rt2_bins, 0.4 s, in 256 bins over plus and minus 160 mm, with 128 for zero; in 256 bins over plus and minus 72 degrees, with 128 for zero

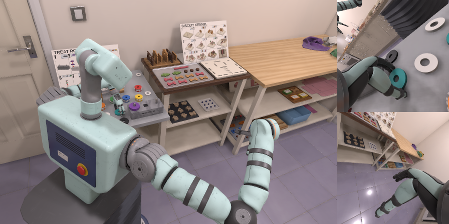R 430 -499 267, 0 0 -100, 100 0 0, 81, tips 13 -10 103, 18 89 104, 3 90 105. L 480 280 12, -1 -1 -100, 30 95 -1, 62, tips 13 -2 105, 20 -75 105, 5 -77 105. Base. Camera -288 -478 942, 67 35 -65, 52 -85 8

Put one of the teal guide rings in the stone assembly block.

0 128 128 128 128 128 128 0 128 128 128 128 128 128 128 128 128 128 128 128 128 128 128 125 128 127 128 128 129 128 128 130 128 128 128 128
